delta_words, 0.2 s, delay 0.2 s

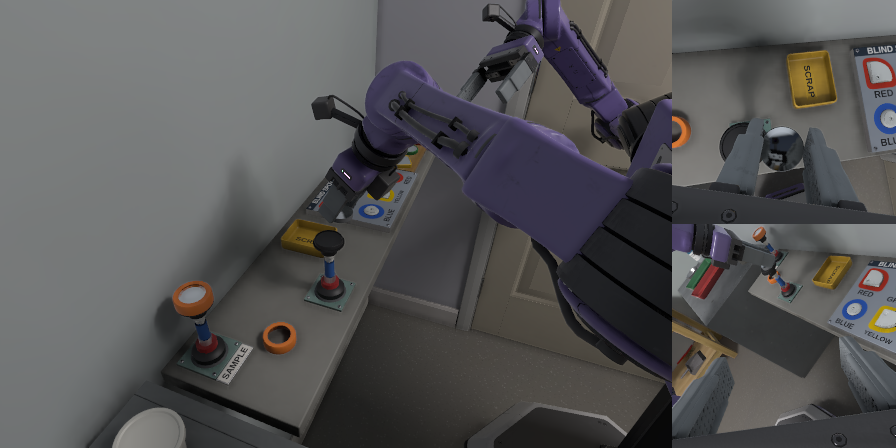R 262 283 768, -62 49 -61, -44 43 79, 94. L -1 365 544, -38 87 31, 63 0 77, 37. Base. Camera 518, -1 59 80, 100 1 0

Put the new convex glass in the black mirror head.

R right 0 tipaway 0 L left 18 down 6 near 32 ccw 2 close 6 B500500500
